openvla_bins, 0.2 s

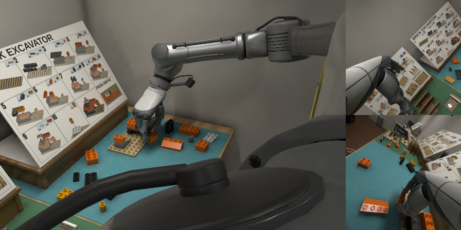R -67 62 971, 1 87 50, -64 39 -66, 13, tips 15 29 134, 17 70 135, 7 48 69, -11 46 61. L -340 -17 457, 1 87 50, 77 31 -55, 104, tips 9 10 133, 25 -112 135, 6 -113 135, -11 -113 131. Base. Camera 581, 0 -87 -50

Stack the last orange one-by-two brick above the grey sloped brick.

123 118 122 128 147 141 0 128 128 128 128 128 128 127 128 127 128 128 128 128 128 128 128 128 128 255 128 128 128 128 128 128 128 128 128 128 128 128 128 128 128
